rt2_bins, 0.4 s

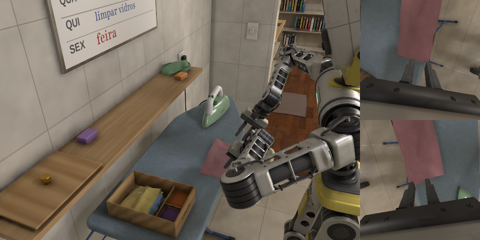R 358 -176 937, 49 20 -85, 87 -5 49, 24. L 359 55 936, 48 -23 -85, -86 5 -50, 24. Base. Camera 236 941 1653, 30 -81 -50, -94 -33 -2

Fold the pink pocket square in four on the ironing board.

0 121 121 162 156 147 141 200 122 144 138 113 153 165 200 128 128 128
